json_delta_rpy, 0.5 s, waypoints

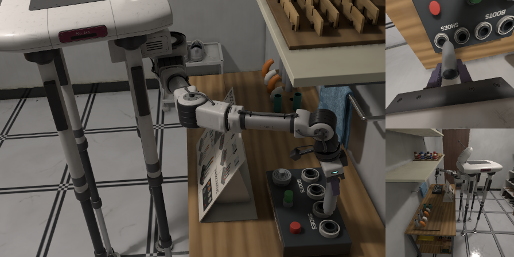R 585 -587 218, 24 -4 -97, 20 98 1, 34. Base. Camera 47 -1393 1091, 15 80 -58, 97 -23 -7

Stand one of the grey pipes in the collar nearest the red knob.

{"arm": {"position": {"x": -2.8, "y": -22.1, "z": -20.1}, "rotation": {"roll": -0.5, "pitch": 0.0, "yaw": -0.1}, "grip": 0.22}}
